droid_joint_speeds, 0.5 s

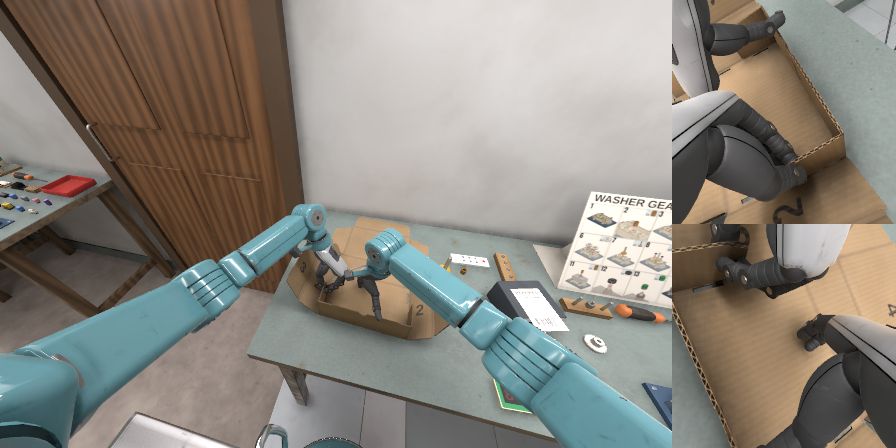R joints 54 0 -63 61 39 -83 29, 465 3 41, -44 -19 -88, 81 33 -48, 96, tips 15 -34 108, 21 128 109, 4 123 111. L joints 51 12 -42 56 62 -91 -57, 476 131 51, -26 25 -93, -3 96 26, 0, tips 18 -38 124, 20 -50 124, 2 -54 124. Torso joints 370. Base. Head 13 42. Camera 125 19 633, 72 17 -67, 23 -97 0

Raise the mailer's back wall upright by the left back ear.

[-0.20, 0.24, -0.05, 0.49, -0.25, 0.19, 0.22, 0.00, 0.000, 0.000, 0.000, 0.000, 0.000, 0.000, -0.001, 0.005, -0.004, 0.00, 0.00, -0.01, 0.00, -0.01, 0.01, 0.00, 1.00, -0.005, 0.042, 0.022, 0.000, -0.011, 0.005, -0.003, -0.017, 0.011, 0.000, 0.000, 0.000, 0.000, 0.00, 0.00]
